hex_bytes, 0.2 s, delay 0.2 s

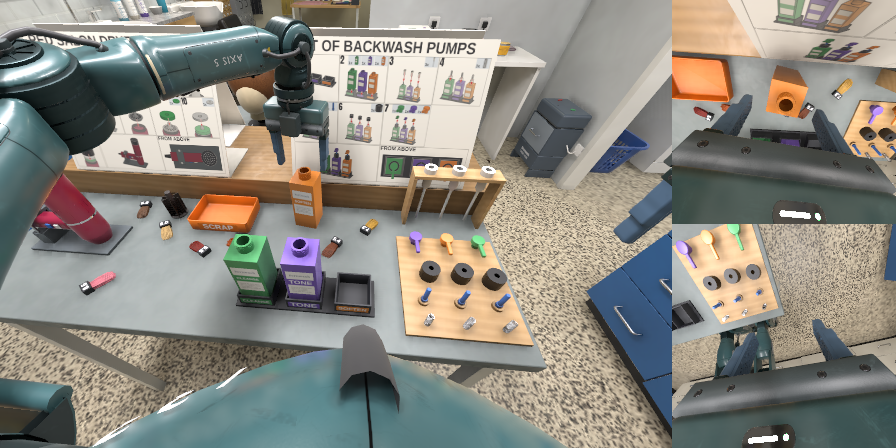R 375 212 189, 1 100 -1, 99 -1 -14, 77. L -72 298 474, 0 100 1, 97 0 -24, 84. Base. Head 5 46. Camera 465, 0 72 69, 100 0 0

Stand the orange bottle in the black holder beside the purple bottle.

8008008008008008004DF8128198CC7FF8028203B7800800800800800
